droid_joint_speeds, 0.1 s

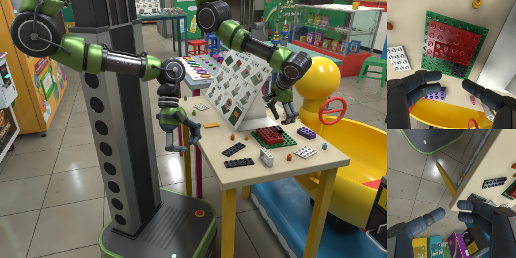R joints -43 -32 105 -26 -88 -16, 260 -152 84, 40 15 -90, 28 92 27, 19, tips 0 -19 130, 12 17 131, -12 17 131. L joints -11 13 60 -21 -103 -29, 478 186 59, 9 0 -100, -75 66 -7, 33, tips 0 26 129, 12 -24 130, -12 -24 130. Torso joints 778. Base. Camera 605 -820 542, -39 80 -46, 90 43 -3

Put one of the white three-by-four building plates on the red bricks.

[0.01, 0.00, 0.00, 0.00, 0.00, -0.01, 0.85, 0.000, 0.000, 0.000, 0.000, 0.000, 0.000, 0.000, 0.000, 0.000, -0.02, -0.04, 0.10, 0.85, 0.34, 1.86, 0.73, 0.000, 0.000, 0.000, 0.000, 0.000, 0.000, 0.000, 0.000, 0.000, 0.000, 0.000, 0.000, 0.00]
